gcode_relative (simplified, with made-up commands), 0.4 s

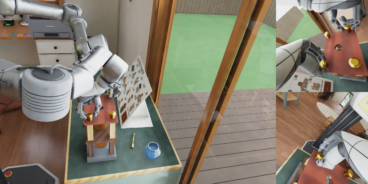R 510 -178 286, 0 0 -100, -100 1 0, 22, tips 15 29 134, 26 68 135, 7 66 135, -11 43 71. L 607 -36 286, 0 1 -100, -49 87 0, 21, tips 15 -30 134, 26 -66 135, 7 -67 135, -11 -43 71. Base. Camera 518 -844 866, 23 79 -57, 97 -21 9

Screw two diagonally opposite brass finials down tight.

T1 G91 G1 X0.2 Y0.0 Z-1.9 A0.4 B0.2 C-20.3 S3.5
T1 M100 (thumb) 2.4 16.1 -5.5
T1 M100 (index) -1.7 -9.7 -2.5
T1 M100 (middle) -0.7 -8.8 -3.4
T1 M100 (ring) 0.0 0.6 -4.9
T2 G91 G1 X-0.9 Y0.0 Z-3.9 A-0.1 B0.5 C-20.5 S3.7
T2 M100 (thumb) 1.6 -12.2 -4.3
T2 M100 (index) -1.2 8.1 -2.7
T2 M100 (middle) 0.2 7.4 -2.3
T2 M100 (ring) 0.0 0.7 -3.7
